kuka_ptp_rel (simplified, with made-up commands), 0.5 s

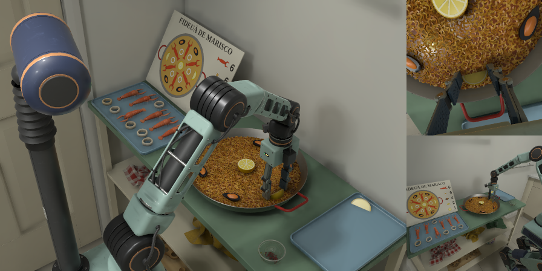R joints 4 33 18 96 -12 52 -72, 543 77 824, 1 0 -100, 100 -1 1, 56. Torso joints 230. Base. Camera -303 -703 1898, 47 63 -61, 80 -60 0

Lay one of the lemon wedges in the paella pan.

PTP_REL {A1 -0.15, A2 0.41, A3 -0.04, A4 -0.14, A5 -0.15, A6 -0.09, A7 0.06}
GRIP(50.9)
